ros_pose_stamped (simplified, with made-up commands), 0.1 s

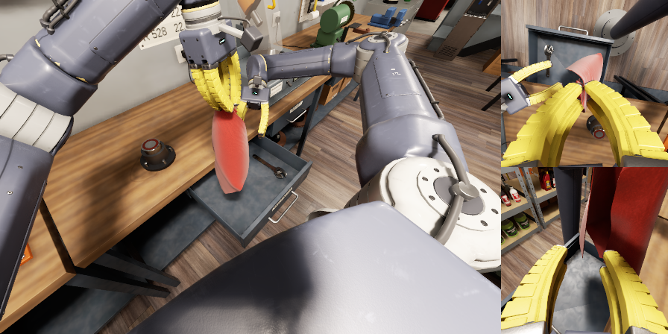R 450 -312 1067, -61 64 -47, 72 69 0, 54. L 411 -220 1228, -15 -8 -98, -46 89 0, 3. Camera 80 -44 1477, 49 -36 -79, -59 -81 0
right_pose: {position: {x: 0.4500, y: -0.3120, z: 1.0673}, orientation: {x: -0.335, y: -0.789, z: -0.201, w: 0.474}}
right_gripper: {position: 0.0541}
left_pose: {position: {x: 0.4106, y: -0.2202, z: 1.2281}, orientation: {x: 0.233, y: -0.969, z: 0.022, w: 0.085}}
left_gripper: {position: 0.0027}

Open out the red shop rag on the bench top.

right_pose: {position: {x: 0.4500, y: -0.3120, z: 1.0673}, orientation: {x: -0.335, y: -0.789, z: -0.202, w: 0.474}}
right_gripper: {position: 0.0534}
left_pose: {position: {x: 0.4105, y: -0.2202, z: 1.2282}, orientation: {x: 0.233, y: -0.969, z: 0.022, w: 0.085}}
left_gripper: {position: 0.0061}
